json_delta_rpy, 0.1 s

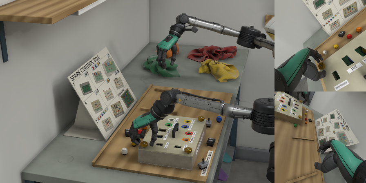R 662 -198 186, 0 0 -100, 54 84 0, 37, tips 15 21 124, 23 72 125, 6 73 125, -10 40 66, -21 39 60. L 598 389 93, -1 0 -100, -100 4 0, 37, tips 16 -21 124, 24 -73 126, 6 -72 125, -10 -40 66, -21 -39 59. Base. Camera 162 1782 898, 29 -88 -38, -95 -31 -2

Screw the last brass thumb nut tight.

{"left": {"position": {"x": 0.1, "y": 0.8, "z": 0.2}, "rotation": {"roll": 0.0, "pitch": 0.1, "yaw": 0.9}}}
